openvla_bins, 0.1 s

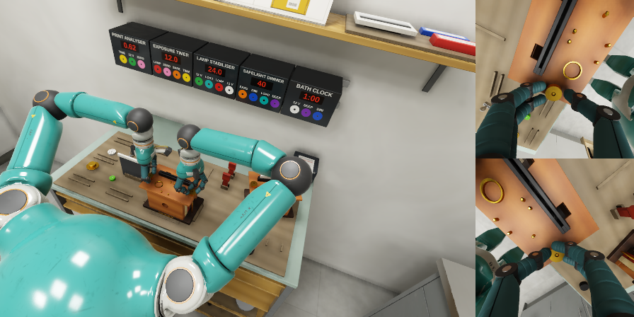R -162 109 843, -12 72 69, 82 -32 48, 8, tips 0 -14 143, 12 3 143, -12 19 146. L -313 59 868, -13 72 68, 7 69 -72, 27, tips 0 22 145, 12 -22 146, -12 -21 146. Base. Camera 823, 13 -72 -68

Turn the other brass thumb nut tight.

128 128 128 128 128 128 0 128 128 128 128 128 128 128 128 128 128 128 128 128 128 128 42 128 122 128 128 131 128 128 131 128 128 128 128
